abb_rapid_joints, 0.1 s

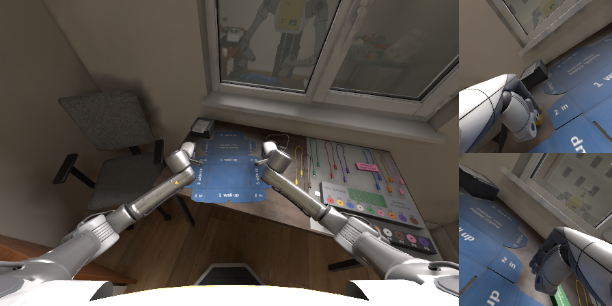R joints 22 27 -42 93 -9 -55 59, 691 -186 45, 30 0 -95, 95 0 30, 0, tips 22 48 87, 19 51 134, 7 47 81, -11 43 72. L joints 23 30 -44 94 -8 -55 61, 689 192 45, 29 1 -96, -96 1 -29, 0, tips 23 -48 87, 19 -52 134, 7 -47 81, -11 -44 71. Torso joints 771. Base. Head 0 49. Camera 134 -1 706, 66 0 -75, 0 -100 0
T_ROB_R: MoveAbsJ [21.8,27.4,-41.5,93.3,-9.3,-54.9,58.6], vmax, fine, tool0;
T_ROB_R: g_MoveTo 0.0;
T_ROB_R: Set_thumb [22.5,47.7,86.7];
T_ROB_R: Set_index [19.0,51.4,134.5];
T_ROB_R: Set_middle [6.9,46.9,80.6];
T_ROB_R: Set_ring [-10.7,43.2,71.6];
T_ROB_L: MoveAbsJ [22.8,30.0,-44.0,93.9,-8.0,-55.1,60.8], vmax, fine, tool0;
T_ROB_L: g_MoveTo 0.0;
T_ROB_L: Set_thumb [22.5,-48.0,86.7];
T_ROB_L: Set_index [18.7,-51.6,134.5];
T_ROB_L: Set_middle [6.7,-46.8,80.6];
T_ROB_L: Set_ring [-10.6,-43.6,71.4];
Set_torso [770.5];
Set_base [0.0,0.0,0.0];
Set_head [-0.1,48.7];

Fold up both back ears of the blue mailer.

T_ROB_R: MoveAbsJ [21.8,27.3,-41.5,93.2,-9.3,-54.8,58.7], vmax, fine, tool0;
T_ROB_R: Set_thumb [22.4,47.7,87.0];
T_ROB_R: Set_index [18.7,52.1,134.3];
T_ROB_R: Set_middle [6.7,46.5,81.1];
T_ROB_R: Set_ring [-10.6,43.2,71.5];
T_ROB_L: MoveAbsJ [22.8,30.2,-43.9,93.9,-8.0,-55.0,60.8], vmax, fine, tool0;
T_ROB_L: Set_thumb [23.0,-48.1,86.5];
T_ROB_L: Set_index [18.6,-51.5,134.8];
T_ROB_L: Set_middle [6.9,-47.2,81.3];
T_ROB_L: Set_ring [-10.6,-43.6,71.3];
Set_base [0.0,-0.1,0.0];
Set_head [0.0,48.7];
